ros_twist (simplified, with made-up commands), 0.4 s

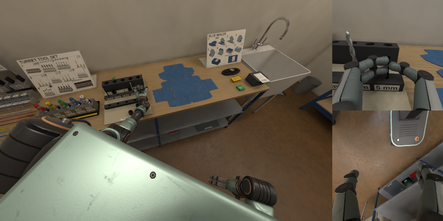R 226 -258 47, 1 0 -100, 1 100 0, 126, tips 0 -75 146, 12 74 147, -12 74 147. L 642 508 77, 76 64 -9, 64 -77 0, 0, tips 0 10 129, 12 -6 130, -12 -6 131. Base. Head 24 57. Camera 116 30 737, 50 23 -84, 41 -91 0

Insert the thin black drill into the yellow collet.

right_twist: {linear: {x: 0.000, y: 0.000, z: 0.000}, angular: {x: 0.00, y: 0.00, z: 0.00}}
right_gripper: {position: 0.126}
right_thumb: {thumb_x: 0.000, thumb_y: 0.000, thumb_z: 0.000}
right_index: {index_x: 0.000, index_y: 0.000, index_z: 0.000}
right_middle: {middle_x: 0.000, middle_y: 0.000, middle_z: 0.000}
left_twist: {linear: {x: -0.001, y: 0.001, z: 0.068}, angular: {x: 0.00, y: 0.00, z: 0.00}}
left_gripper: {position: 0.000}
left_thumb: {thumb_x: 0.000, thumb_y: 0.000, thumb_z: 0.000}
left_index: {index_x: 0.000, index_y: 0.000, index_z: 0.000}
left_middle: {middle_x: 0.000, middle_y: 0.000, middle_z: 0.000}
cmd_vel: {linear: {x: 0.000, y: 0.000}, angular: {z: 0.000}}
head: {pan: 0.00, tilt: 0.00}
